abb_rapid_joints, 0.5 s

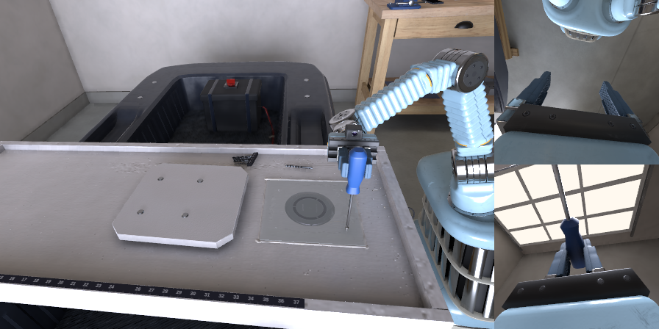R joints 15 2 -49 93 -73 -65 60, 451 -644 945, 98 -8 19, 7 100 1, 28. L joints -69 22 -18 59 -6 115 49, 311 -32 961, 0 0 -100, 0 100 0, 94. Torso joints 240. Camera 925 -758 1298, -80 -14 -59, -13 99 -7
T_ROB_R: MoveAbsJ [14.5,2.1,-48.9,92.7,-73.3,-64.8,60.0], vmax, fine, tool0;
T_ROB_R: g_MoveTo 28.3;
T_ROB_L: MoveAbsJ [-68.9,22.0,-18.5,59.1,-6.3,115.4,48.7], vmax, fine, tool0;
T_ROB_L: g_MoveTo 94.0;
Set_torso [240.5];

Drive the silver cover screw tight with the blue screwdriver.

T_ROB_R: MoveAbsJ [27.7,16.9,-50.6,74.8,-71.3,-92.3,74.8], vmax, fine, tool0;
T_ROB_R: g_MoveTo 0.0;
T_ROB_L: MoveAbsJ [-68.9,22.0,-18.5,59.2,-6.3,115.5,48.8], vmax, fine, tool0;
